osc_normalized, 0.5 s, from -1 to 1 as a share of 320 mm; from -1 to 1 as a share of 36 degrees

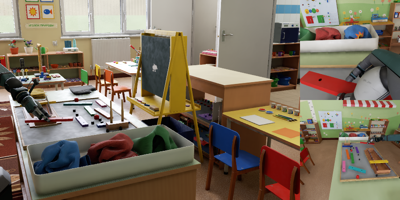R 804 462 83, 18 69 -71, 97 -25 0, 15, tips 16 26 124, 15 67 125, 7 45 62. Base. Camera 2301 275 534, -88 41 -25, 43 91 0

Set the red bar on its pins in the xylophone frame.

[-0.004, 0.000, 0.005, -0.004, -0.006, -0.007, 1.00, 0.000, 0.000, 0.000, 0.000, 0.000, 0.000, 0.000, 0.000, 0.000, -0.309, 0.000, -0.005]
